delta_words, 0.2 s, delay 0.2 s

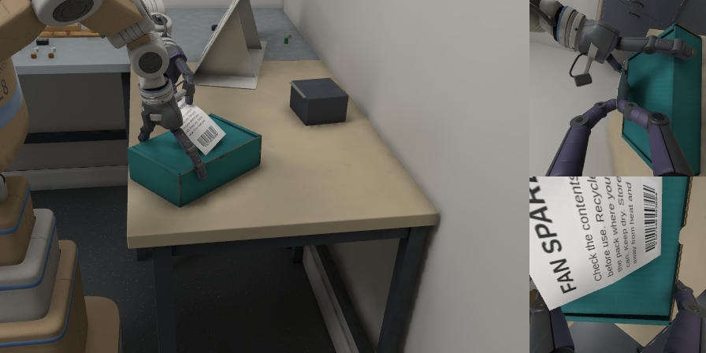R -156 579 1004, 13 98 16, 77 1 -64, 126, tips 0 -84 140, 0 83 141. L -136 492 1096, 39 32 -86, -38 91 17, 0, tips 0 5 144, 0 -6 146. Base. Camera 636, 2 52 85, 100 -5 0

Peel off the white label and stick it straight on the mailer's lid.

R right 1 down 1 tipaway 0t500508504i500489505 L left 4 up 1 away 2 tipnear 6 ccw 1 tipright 12t500482490i500529482 B500500500
